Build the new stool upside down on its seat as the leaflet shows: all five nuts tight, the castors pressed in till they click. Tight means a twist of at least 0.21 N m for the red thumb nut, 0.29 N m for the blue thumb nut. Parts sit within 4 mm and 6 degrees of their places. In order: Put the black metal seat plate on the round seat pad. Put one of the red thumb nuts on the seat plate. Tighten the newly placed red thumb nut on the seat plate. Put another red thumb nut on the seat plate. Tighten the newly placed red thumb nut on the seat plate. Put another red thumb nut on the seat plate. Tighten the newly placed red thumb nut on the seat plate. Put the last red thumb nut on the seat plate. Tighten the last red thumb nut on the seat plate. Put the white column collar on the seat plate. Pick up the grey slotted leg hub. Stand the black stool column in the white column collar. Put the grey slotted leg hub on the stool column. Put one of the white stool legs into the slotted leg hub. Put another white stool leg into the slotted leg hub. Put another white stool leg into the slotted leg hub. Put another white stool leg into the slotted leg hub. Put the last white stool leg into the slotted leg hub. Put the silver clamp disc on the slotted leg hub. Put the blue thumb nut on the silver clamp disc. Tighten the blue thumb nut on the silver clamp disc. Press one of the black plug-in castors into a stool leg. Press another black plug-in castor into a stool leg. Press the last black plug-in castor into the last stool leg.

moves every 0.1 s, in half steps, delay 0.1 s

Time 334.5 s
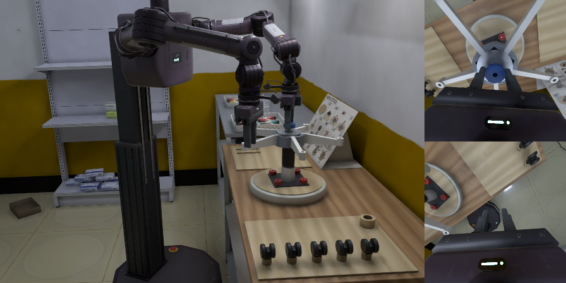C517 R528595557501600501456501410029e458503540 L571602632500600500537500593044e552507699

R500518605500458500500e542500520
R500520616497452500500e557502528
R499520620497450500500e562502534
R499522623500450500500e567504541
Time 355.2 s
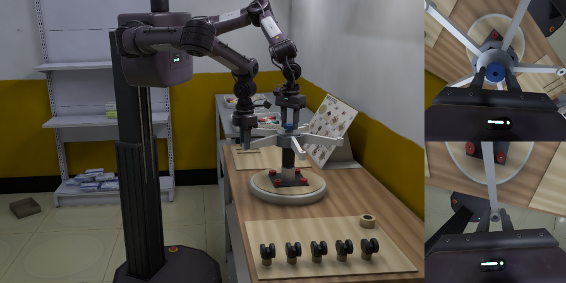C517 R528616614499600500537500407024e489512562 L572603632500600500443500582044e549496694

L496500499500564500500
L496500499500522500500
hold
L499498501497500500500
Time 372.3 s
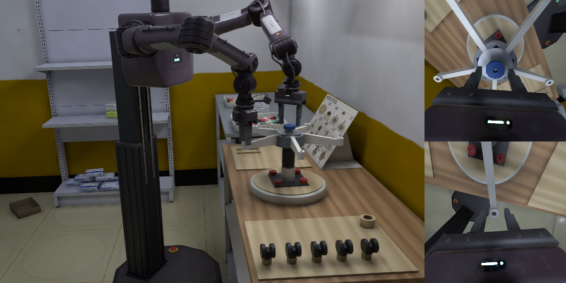C517 R527610614500600500537500407041e487509560 L572599633500600500419500559059e549495696

R416462439e423472438 L534474602500478500500
R414482437 L540498610500476500500e506518588
R431492448 L543512613500474500500e505528583
R450498465 L543522613501476501500e499526575
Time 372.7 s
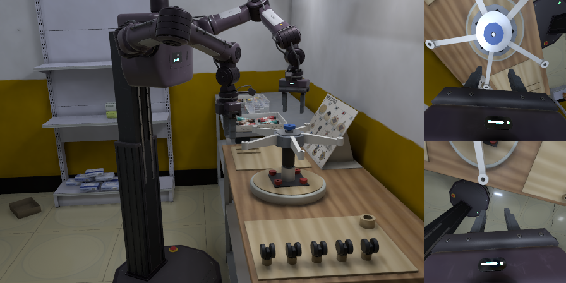C517 R511601601501600500537500407041e470503547 L580592653501600500411501546059e550493715

R474500483 L541526612500476500500e496538572
L541530612500476500500
L543532610500476500500
R499498501 L540534607500476500500e490536547
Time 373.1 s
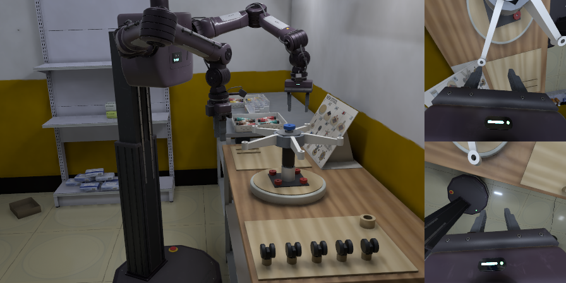C517 R505601596500600500537500407041e463503543 L590598678500600500404500528059e548500733

L536534600501478499500e490538541
L531532590501480499500e492526528
L524524569500484500500
L516516547500490500500
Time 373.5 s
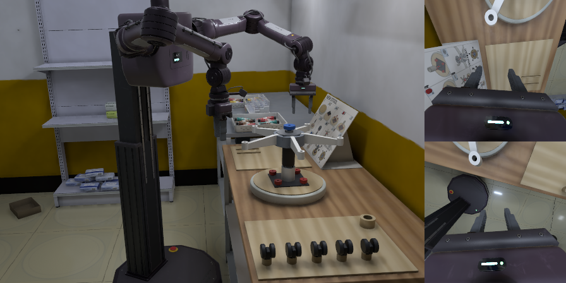C517 R505601596500600500537500407041e463503543 L598606700500600500401500511059e545507744

L507508521501494499500
hold
L496496499
hold
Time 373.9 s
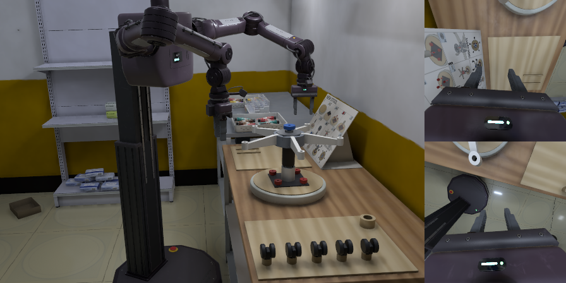C517 R505601596500600500537500407041e463503543 L601609707500600500400500506059e545508745

hold
hold
L497498497
L497496494
hold
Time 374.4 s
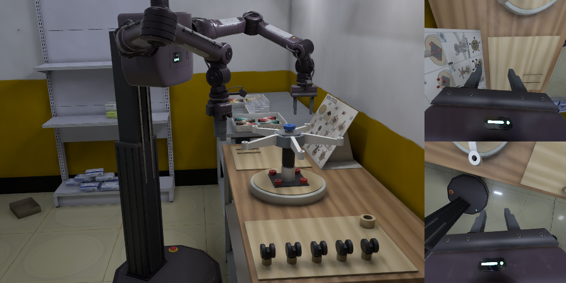C517 R505601596500600500537500407041e463503543 L601609706500600500400500506059e544508745

L496498499
hold
hold
B500499502
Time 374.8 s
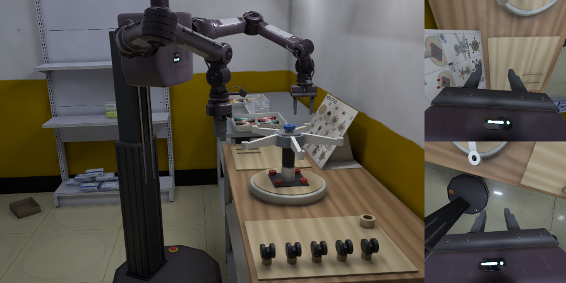C517 R505601596500600500537500407041e463503543 L601609706500600500400500506059e544508745

B501494510
B502488521
B502482532
B503476542
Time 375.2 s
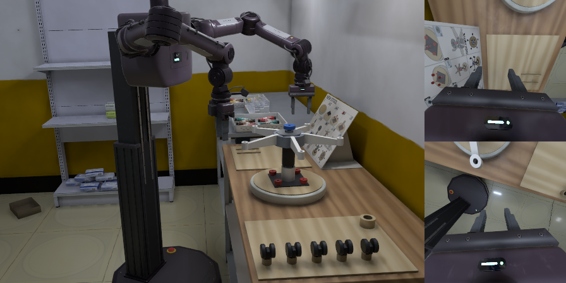C517 R507601596500600500541500409041e466503541 L598609710500600500400500502059e541508746

B505470551
B506466559
B506463565
B507460570
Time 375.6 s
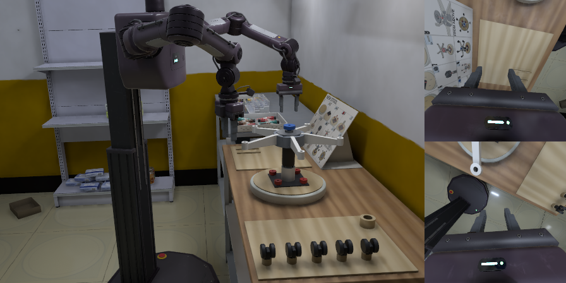C517 R514601595500600500556500417041e482503534 L585609722500600500401500485059e525508748

L497498500 B508458574
B508457577
B508457577
B508457575
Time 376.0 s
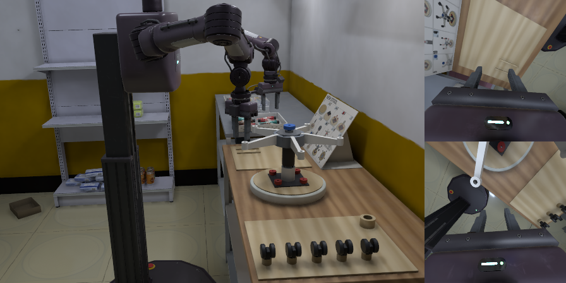C517 R525601596500600500574500432041e507503530 L564609736500600500407500463059e500508747

B507459573
B507461569
B506464563
B505468556
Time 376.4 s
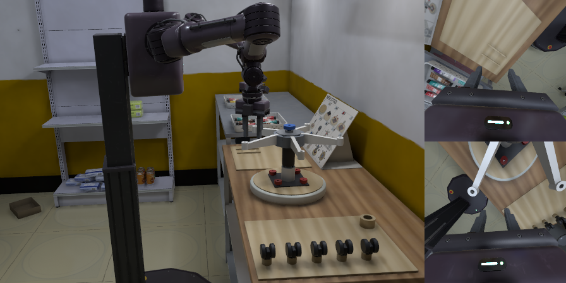C517 R534601598500600500587500450041e532503530 L542609744500600500418500443059e476508741

B504473548
B504479539
B502484528
B501490517
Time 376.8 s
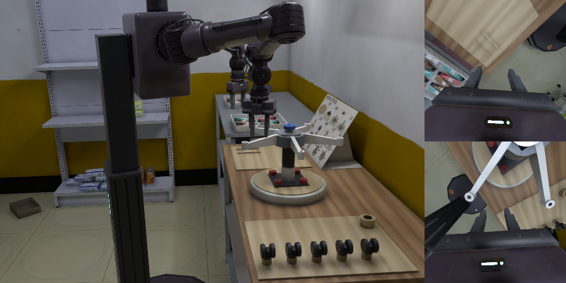C517 R540601601500600500593500462041e549503534 L528608746500600500426500432059e462508734

B500496507
hold
hold
hold
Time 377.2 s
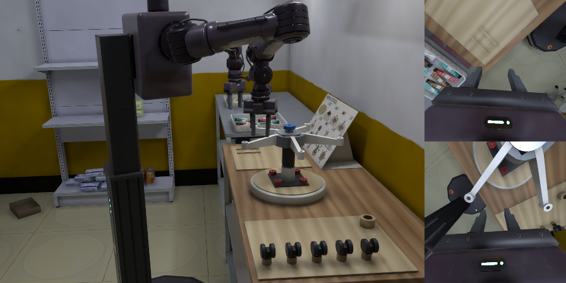C517 R541601602500600500593500464041e552503535 L525609747500600500428500431059e458508732

hold
hold
R497510475500478500512
R497520449500452500500
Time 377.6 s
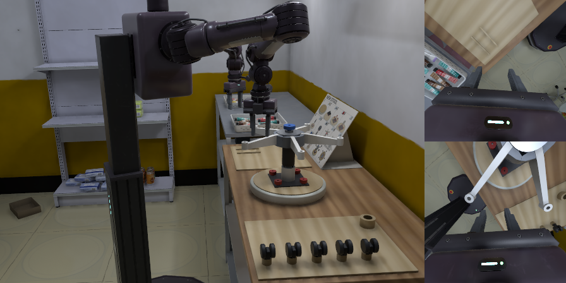C517 R541601602500600500594500466041e552503535 L525609747500600500428500431059e459508732

R494530424501426499500
R493538408501410499500e464514417
R493540405500406500500e457516415
R494538410500408500500e450518417
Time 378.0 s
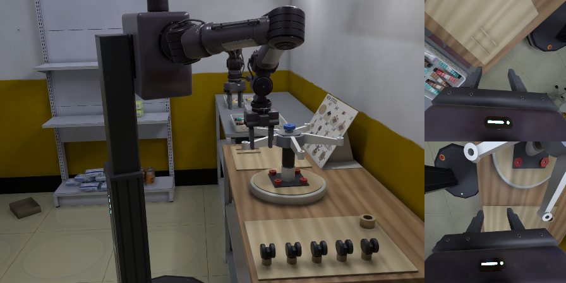C517 R539609585500600501597500524053e546506521 L525609747500600500428500431059e459508732

R494536415501412499500e442524420
R493534419501416499500e430542417
R493534419501418499500e419550422 Le507500499
R494536418500418497500e415538435
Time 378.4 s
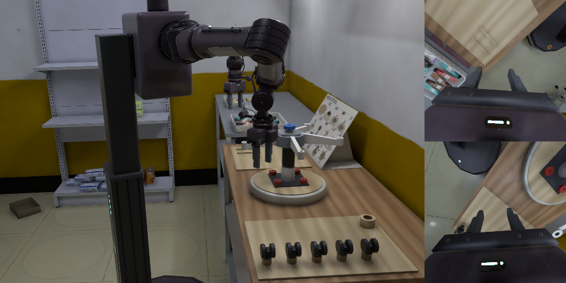C517 R538617566500600502562498578053e532513501 L525609747500600500428500431059e459508732

R494534418500418497500e419524448
R494534418500416497500
R494536418501416499500
R494536418501416499500e441494475 Le506502497
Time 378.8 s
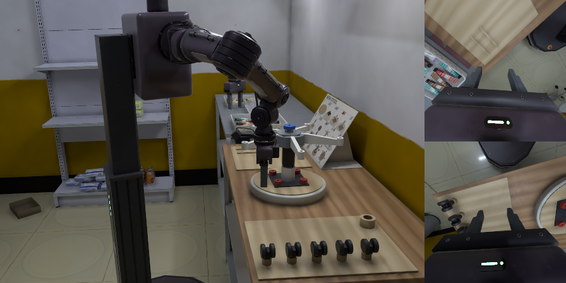C517 R538625548500600503504497600053e513519488 L525608746500600500428500431059e459508732

R493536417500414497500e452484483 Le504502499
R493536414501410496500e463480489
R494536412501408496500e473480493
R494538410501406496500e486478497
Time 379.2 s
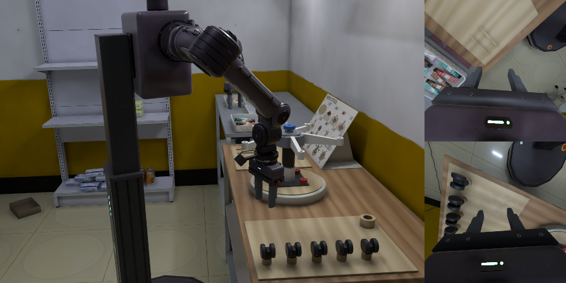C517 R537633529499600504441497581053e501516483 L525608746500600500428500431059e459508732

R493540408501404496500
R494540410501404496500
R493536417501414496500
R494526438503436497500
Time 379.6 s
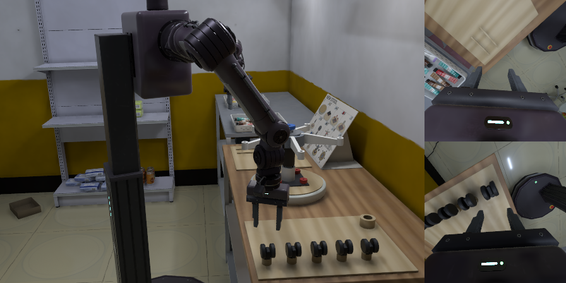C517 R536643509499600504403498522053e499512483 L525609746500600500428500431059e459508732

R497514460501458499500
R497506483500480497500
R497500497
hold
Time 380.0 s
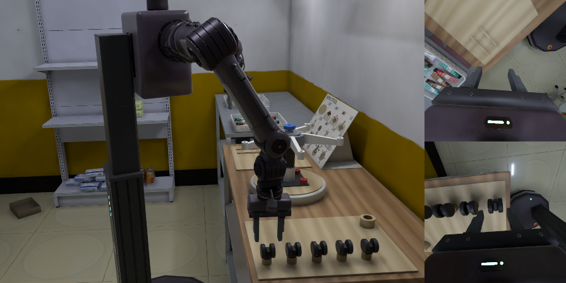C517 R535646502500600506400500496053e499512483 L525608746500600500428500431059e459508732

hold
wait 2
R499500501
R500500503
hold
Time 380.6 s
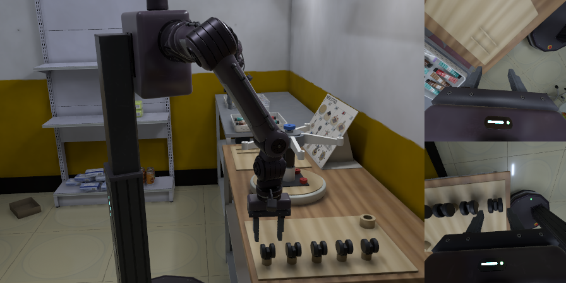C517 R535646502500600505400500496053e499512483 L525608746500600500428500431059e459508732

hold
hold
R496520501500498500500
R493542504
R496552504
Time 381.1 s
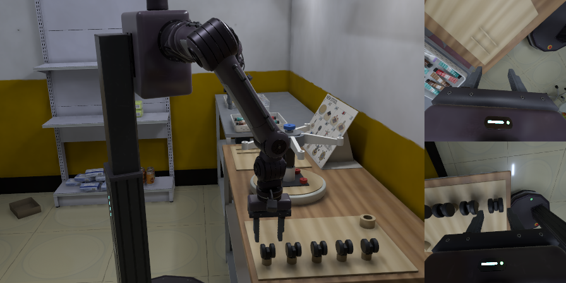C517 R535648502500600505400500496053e501513483 L525608746500600500428500431059e459508732

R499552501
R497542500
R497528500
R497512500
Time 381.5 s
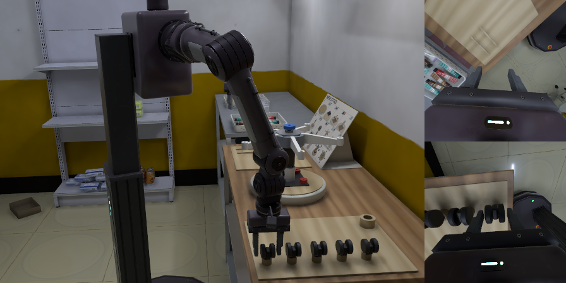C517 R535659503500600505400500495053e510519486 L526609746500600500428500431059e459508732

R497502500
hold
R499498499500500500460
R500498500500500500460
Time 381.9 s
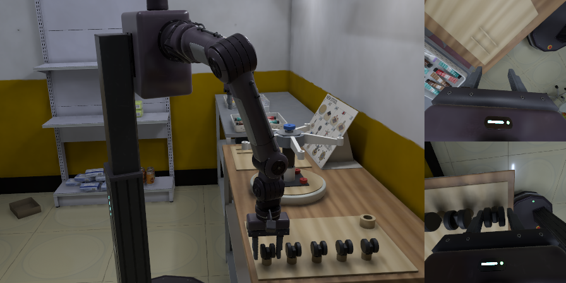C517 R535661503500600505400500495053e511520487 L525608746500600500428500431059e459508732

R499500501500500500460
hold
R497498500
R499498499500500500460
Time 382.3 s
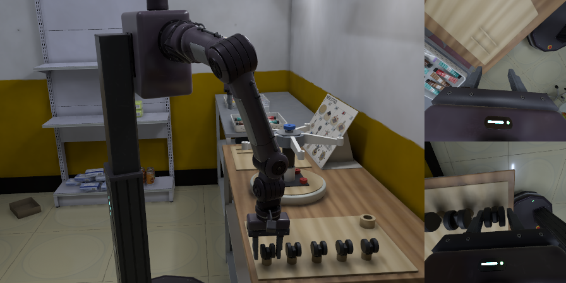C517 R535661503500600505400500495046e511520487 L525609746500600500428500431059e459508732

R499498499500500500490
R497498500500500500490
R497498500500500500490
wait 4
R499474499
R499448501
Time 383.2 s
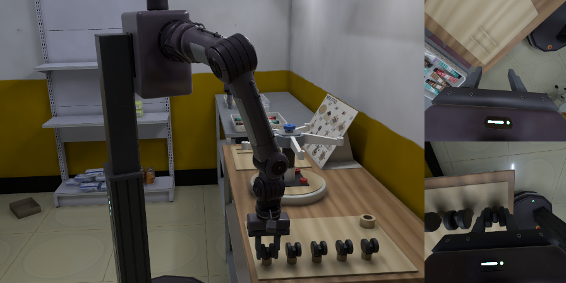C517 R535661503499600505400500495037e511520487 L525608746500600500428500431059e459508732

R499432504500502500500
R500428511500504500500e446468483
R504422538500516500500
R512416568499528501500
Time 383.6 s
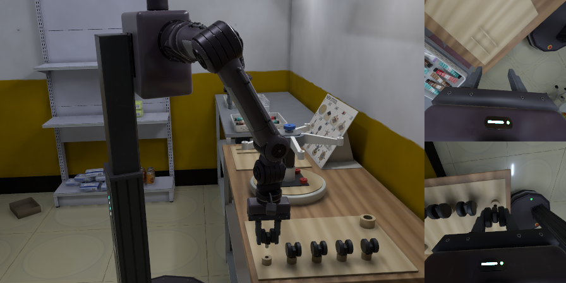C517 R535647504500600505400500497037e501513483 L525608746500600500428500431059e459508732

R514416585499534501500
R516420595500538503500
R514426602500542503500
R514430605499544501500
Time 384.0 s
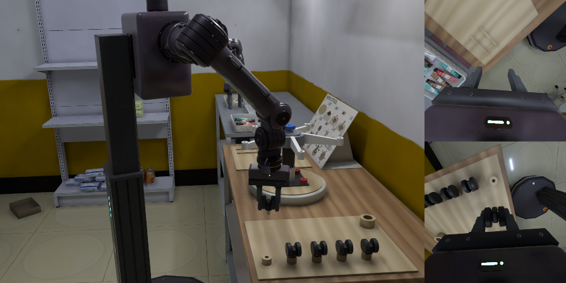C517 R538629521500600505402499522037e495510482 L525609746500600500428500431059e459508732

R512434607499546501500
R512438610500546503500
R512444613500548503500
R509450616499550501500
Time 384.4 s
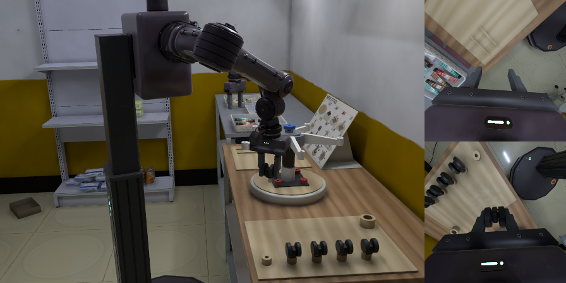C517 R541614545500600504415498553037e505515485 L525609746500600500428500431059e459508732

R507454617499550501500
R505458620500550503500e619516587
R503464622500552503500e616492601
R503468622499552501500e608466616
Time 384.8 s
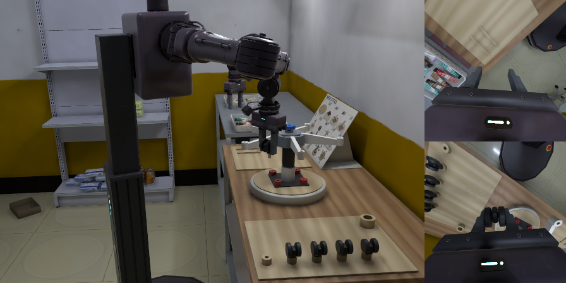C517 R543604571499600503441497581037e529521499 L525609746500600500428500431059e459508732

R499472623499552501500e592446628 Le507500499
R498476624500554500500e574434636
R496480623500554500500e551428644
R493484623500552500500e533434643
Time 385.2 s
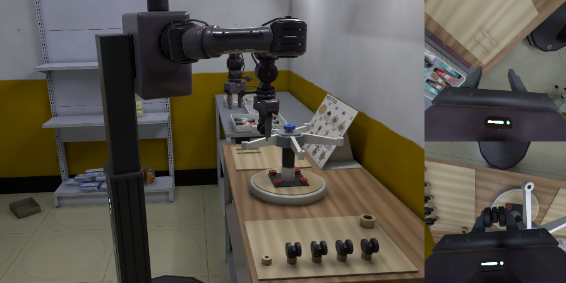C517 R544598598500600502477498597037e550510526 L525609747500600500428500431059e459508732

R493490623500552500500e515448644
R492494624501554501500e503472636
R491498623501554501500e496502626
R488502620500552500500e485508626
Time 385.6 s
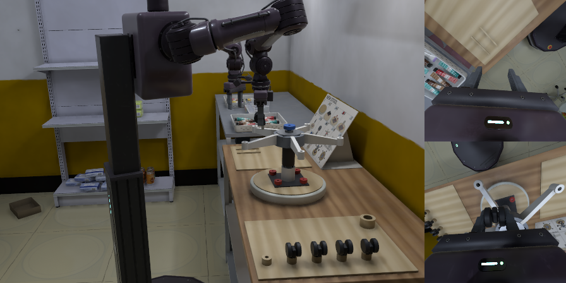C517 R543596626500600501518499598037e554499558 L525609747500600500428500431059e458508732

R486508622500552500500e474506623
R485510620501552499500e464516619
R483512613501550499500
R482512603501544499500
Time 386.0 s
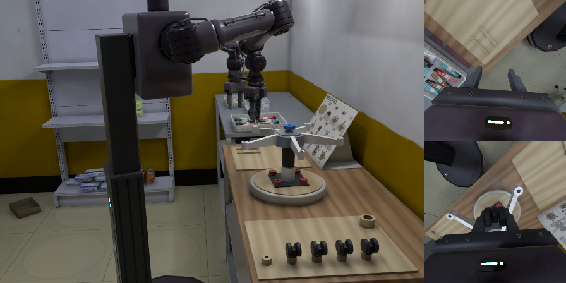C517 R540598654500600500555500583037e548501585 L525609747500600500428500431059e458508732

R488510578501534499500
R490508550500524500500
R496504521501512501500
hold
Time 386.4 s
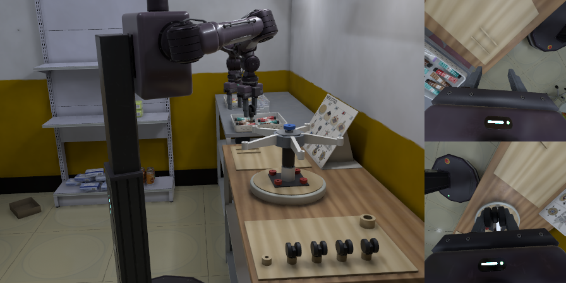C517 R537600673500600500576500565037e539507602 L525609747500600500428500431059e458508732

hold
R499498496
R499498496
R508504489
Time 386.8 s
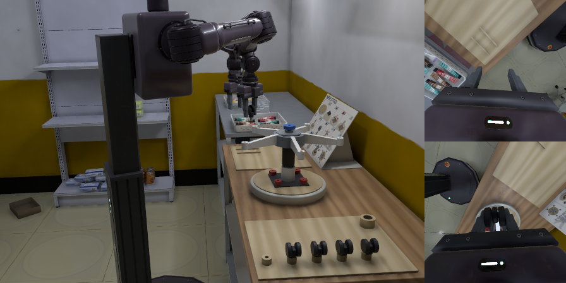C517 R538600673500600500577500564037e539508602 L525609747500600500428500431059e458508732

R520512480500502500500
R518516482
R510516487
R504510493
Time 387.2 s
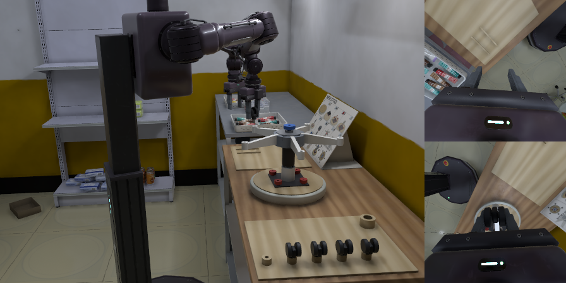C517 R541603671500600500577500564037e541509600 L525609747500600500428500431059e458508732

hold
hold
hold
hold
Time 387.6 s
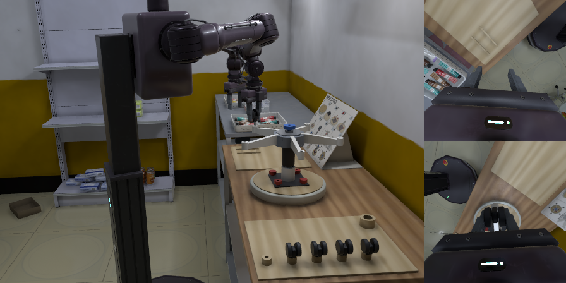C517 R541605671500600500577500564037e541510600 L525609747500600500428500431059e458508732

hold
R497496494
R499496493
hold
